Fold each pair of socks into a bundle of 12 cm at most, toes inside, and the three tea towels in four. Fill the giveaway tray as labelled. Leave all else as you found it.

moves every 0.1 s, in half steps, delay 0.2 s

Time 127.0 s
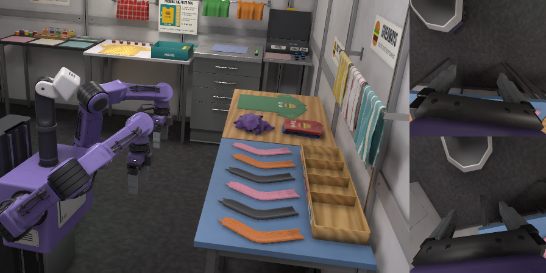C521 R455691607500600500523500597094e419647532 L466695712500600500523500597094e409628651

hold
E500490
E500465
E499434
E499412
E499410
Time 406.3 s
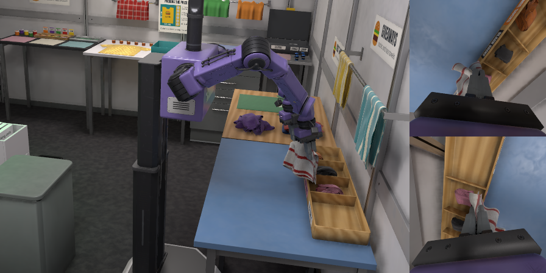C521 R616683668527596496408525471007e547577634 L606679704524597502593476527002e583618786

hold
R500500500500502500500
hold
hold
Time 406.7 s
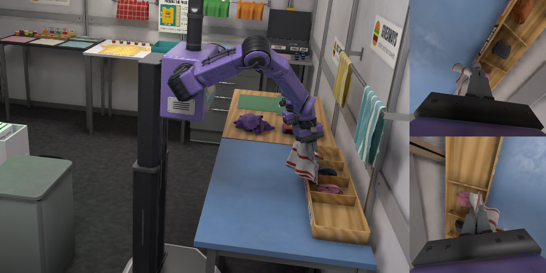C521 R617683667528596494406526476007e547577636 L609679704525597500594475521002e583619786

R498500500
B501500497
B507500487
B516500470
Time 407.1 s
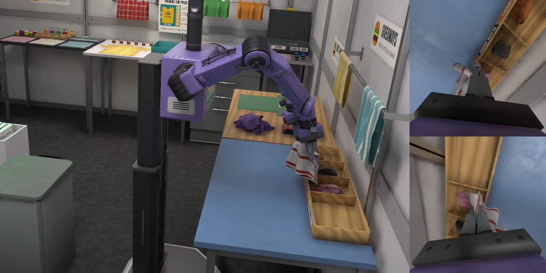C521 R617683667528596494406526477007e547577636 L609679704525597500594475521002e583619786

R503502495 L503502495 B524499453
B530498440
R504504491 L504504491 B534498433
B535498433
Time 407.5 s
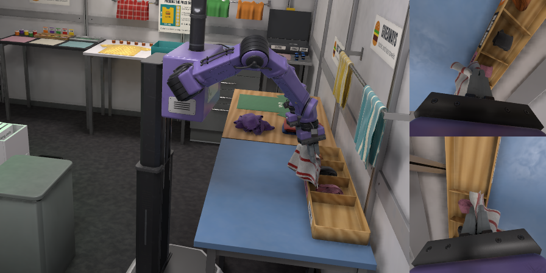C521 R618683653527596491404526486007e545577626 L614678690526597497596475512002e599619771

B533498436
B528498445
L497498504 B521499459
R497498504 B513500477
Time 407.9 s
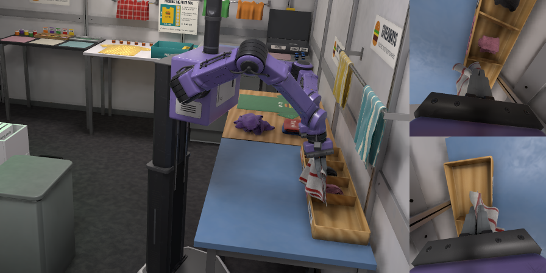C521 R616683623525596486403525505007e539577613 L619679660524597493597475493002e619619744

hold
R501496509 L498496508
R500496507
hold
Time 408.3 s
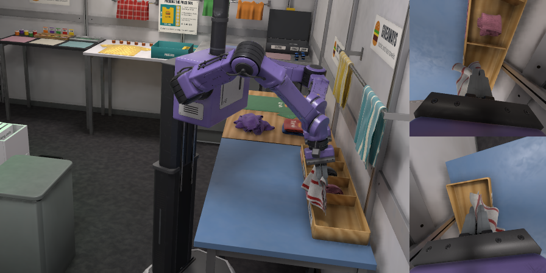C521 R614684614524596485404525511007e537577609 L620679651524597492596475487002e624619738

hold
hold
R500500500
L499500503
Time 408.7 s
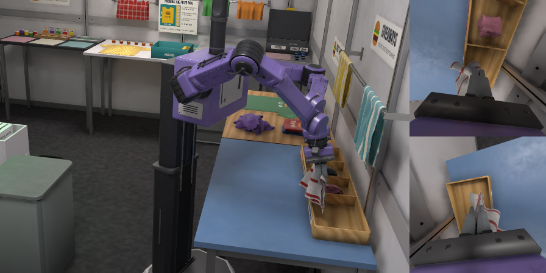C521 R614683615524596485404526510007e538577610 L619678652524597492596475487002e623619738

hold
hold
hold
hold
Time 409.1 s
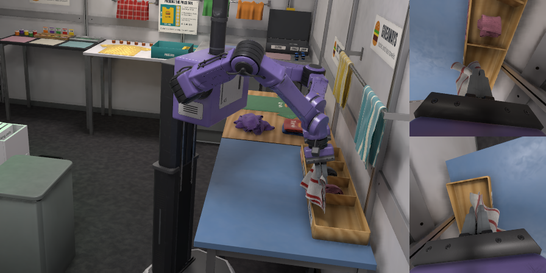C521 R614683615524596485404526510007e538577610 L619679652524597492596475487002e623619738

hold
hold
hold
hold
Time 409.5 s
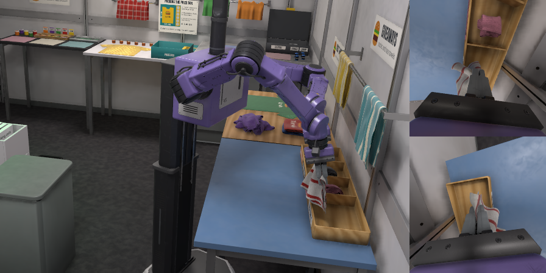C521 R614683615524596485404526511007e538577610 L619679652524597492596475487002e623619738

hold
hold
hold
hold
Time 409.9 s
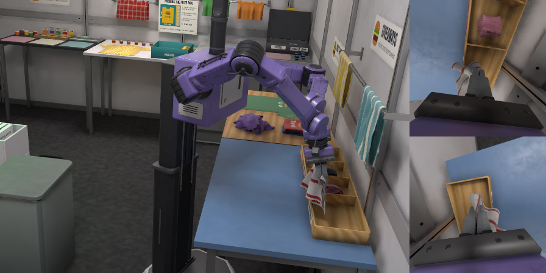C521 R614683615524596485404526511007e538577610 L619679652524597492596475487002e623619738

hold
R502500499500500496500 L504500500
R504500500497498490500 L511500498501500497500
R509500499495498484500 L520500498500500496500
R513498499492496479500 L525498499500500493500
R519498496493496476500 L528498500500498493500
R520500495492496475500 L528500500500498493500
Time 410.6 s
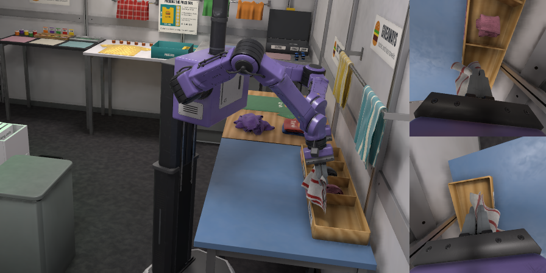C521 R615683615529594484405530509007e538576611 L621679651525596492596474487002e623619738

R522500494493496474500e520478553 L528500497500500493500
R521500497492496475500e520486549 L528502497502500492500
R521502497493496476500e511502514 L528502497503500493500
R523504495489496478500 L527502498504500495500
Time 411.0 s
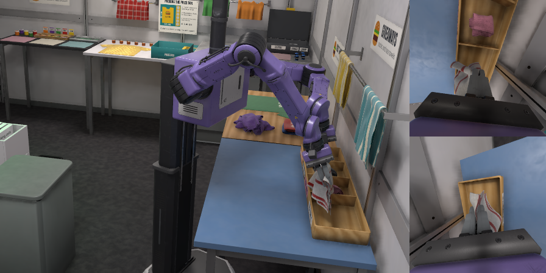C521 R619683614545587480412547505007e541571621 L627679651530595492594469488002e623618738

R528502492486494480500 L528502497504500495500
R532502490481494481500 L528504497506500494500e497508490
R537504492478494483500 L528506497505500492500
R540504492477496486500 L528506500505500492500
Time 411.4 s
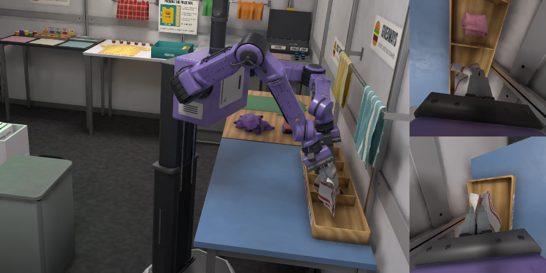C521 R623684613556579476418557498007e542575617 L632679651533594494593467487002e623619736

R541504494478496487500 L526506501
R536506494481496488500 L523504500504500495500
R527506495485498490500 L518502499
R520504495489498493500 L511502498
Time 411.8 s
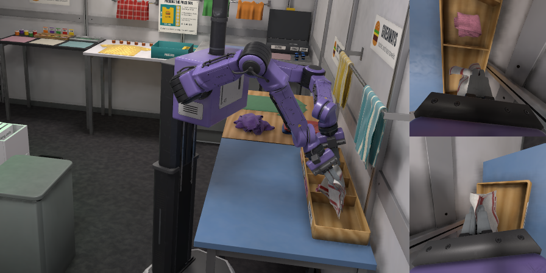C521 R630685612563571468423563488007e546581617 L637680650536593497592464486002e622620735

R512500497
hold
R500498500499500498500
L500500500
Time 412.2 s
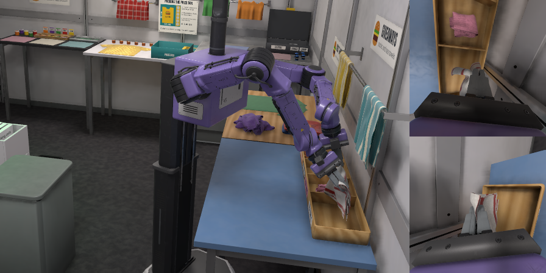C521 R634686612566566465426565484007e547583617 L639681650537593498592463486002e622620735

hold
hold
hold
hold
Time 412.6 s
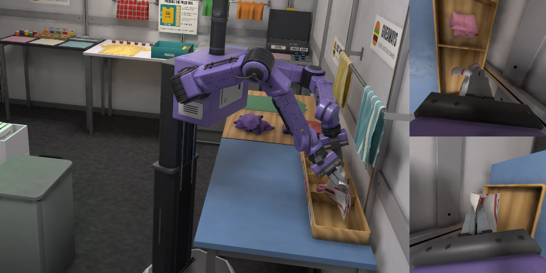C521 R634686612566566464426566484007e547584617 L639681650537593498592463486002e622620734

hold
hold
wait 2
R505506501 L505506501501500497500
R510512501499500498500 L509512504500500496500
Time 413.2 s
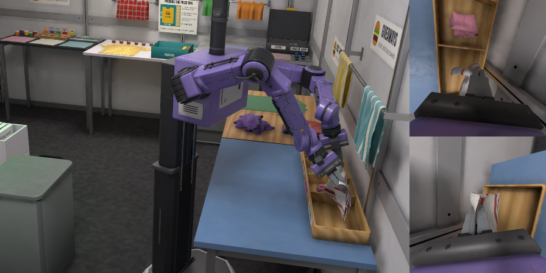C521 R634686612566566464426565483007e547584617 L639681650537593498592463486002e622620734

R515522502498498497500 L516522504500500493500
R520528502500498496500 L523528503499500491500
R524532502500498496500 L527530502499500491500e498520501
R527530502500498496500 L532530502499500491500
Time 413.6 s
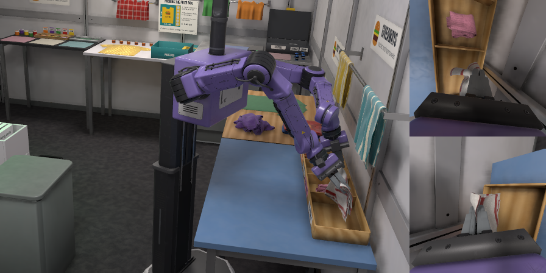C521 R636689612568565464427566483007e549587617 L641684650540591498590460486002e622621734

R527528502500498496500 L533528504499500491500
R530524503500498496500 L535526504498500489500
R532524502500498496500 L537524503498500489500
R533522501500498496500 L537522503499500491500
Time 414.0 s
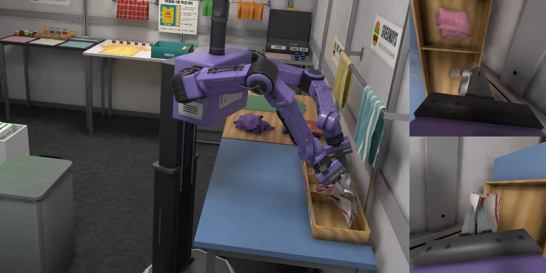C521 R641694612569563465429568482007e552594618 L647689651545589497588455486002e622624735

R533522501 L538522501499500491500
R533522501498498497500 L536524502499500491500
R529524501 L532524502e496518498
R523524500 L525522503500500496500
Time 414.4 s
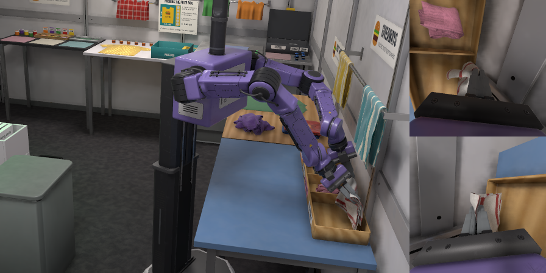C521 R647698613571562465430569481007e554599619 L653693651549587497586451486002e622625734

R516518500 L519518500
R511512498 L514512501
L507508500501500497500
hold
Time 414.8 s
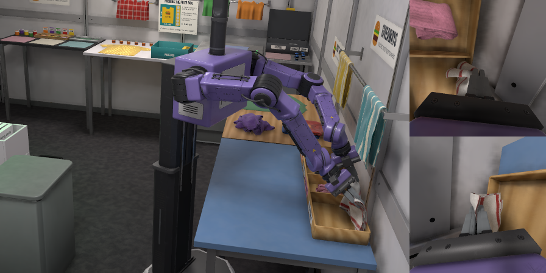C521 R651702613571561465431570481007e557606622 L657697651551586496585449486002e621628734

R499500498
hold
hold
hold
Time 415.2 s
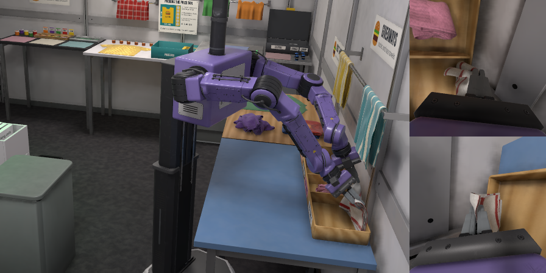C521 R651703613571561465431570481007e557606622 L657698651552585496584448486002e621628733

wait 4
R496502498 L498504501
R492506498501502502500 L494510501498500501500
R484510496 L484518500499500503500
R478512495500502504500 L477520500500498504500
R474512495500502504500 L471516499501498506500
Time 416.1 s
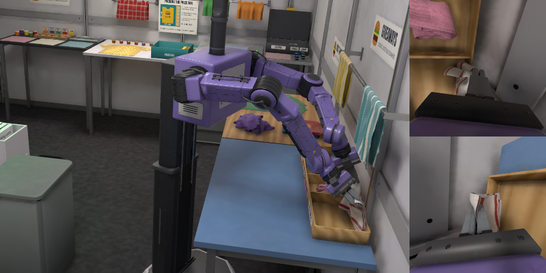C521 R650703613571561465431570481007e557606621 L657699651551586496585448486002e621629734

R473510493500502504500 L466510497501498506500
R473508493 L463504497501500506500
R473508493500502504500 L463502497501500506500e497506499
R472508496503502505500 L463504497501500509500
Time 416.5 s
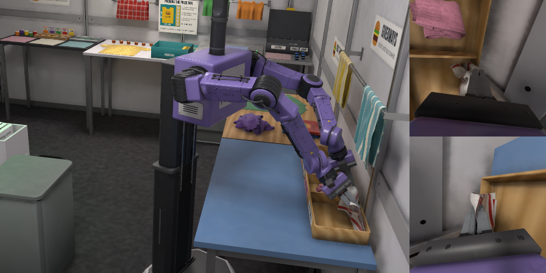C521 R646705612569563464429568482007e556605620 L651701650548587496587452487002e620629733

R472510496503502505500 L461506498501500509500
R471512499504502507500 L462508499502500511500
R473514498504502507500 L462510499502500511500
R476514498504502507500 L467512499501500509500
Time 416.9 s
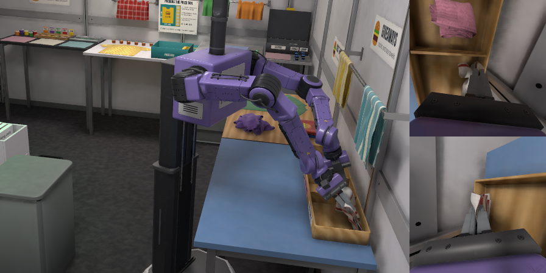C521 R641707611567566465427566484007e555604618 L645702650544590497589456487002e620630732

R478512499503502505500 L469512500502500508500
R484508500502502503500 L477508500501500506500
R488506500 L484506500
L491504501499500503500
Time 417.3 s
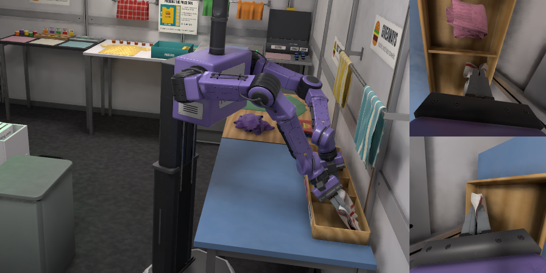C521 R637709611564569465424564487007e554603617 L639704650539592498591461486002e619631732

R497502499501500502500 L496502500
hold
hold
hold
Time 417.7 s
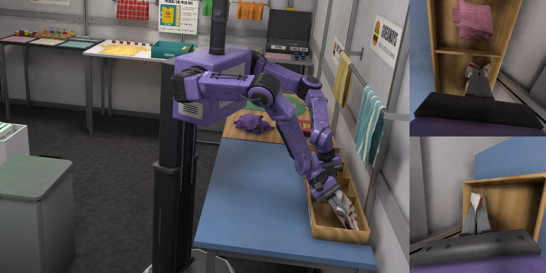C521 R636710611563569465423563487007e554603617 L637705650538593498592462486002e619631732

hold
R496502500 L496502500501500502500
R491506501503502501500 L488508500502500503500e497510499
R485512502505502504500 L479514501501500506500e496514498
R482514501506502506500 L475520501501500506500e495518499
